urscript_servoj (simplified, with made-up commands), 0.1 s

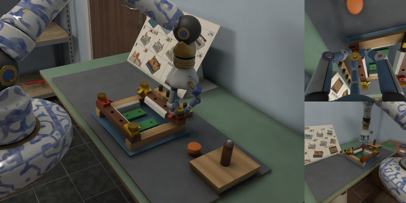R joints -27 52 -61 100 53 62 170, 528 -109 98, 2 2 -100, -74 67 0, 22, tips 0 -18 146, 15 10 146, -19 10 147. Torso joints 580. Base. Camera 1 -744 609, 48 71 -51, 84 -54 3
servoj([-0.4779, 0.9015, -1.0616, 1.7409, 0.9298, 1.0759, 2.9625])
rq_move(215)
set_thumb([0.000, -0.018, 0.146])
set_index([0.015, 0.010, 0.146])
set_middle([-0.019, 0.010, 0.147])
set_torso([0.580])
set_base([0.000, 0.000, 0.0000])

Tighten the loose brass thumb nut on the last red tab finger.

servoj([-0.4768, 0.8977, -1.0597, 1.7390, 0.9236, 1.0767, 2.9474])
rq_move(241)
set_thumb([0.000, -0.015, 0.144])
set_index([0.009, 0.008, 0.143])
set_middle([-0.013, 0.007, 0.144])
